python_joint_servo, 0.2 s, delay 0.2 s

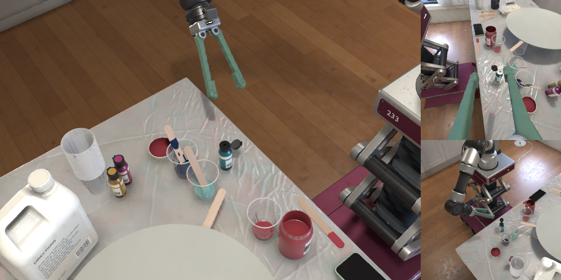R joints 43 53 -20 80 45 92 11, 436 -317 203, 15 71 -68, 98 -5 17, 61. Torso joints 187. Camera 878 322 1003, -32 -53 -79, -81 58 -6
arm.servo_j([0.752, 0.926, -0.343, 1.402, 0.784, 1.599, 0.192])
arm.gripper.move(0.061)
torso.move(0.187)

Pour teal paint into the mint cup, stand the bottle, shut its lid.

arm.servo_j([0.850, 1.102, -0.355, 1.268, 0.930, 1.646, 0.366])
arm.gripper.move(0.060)
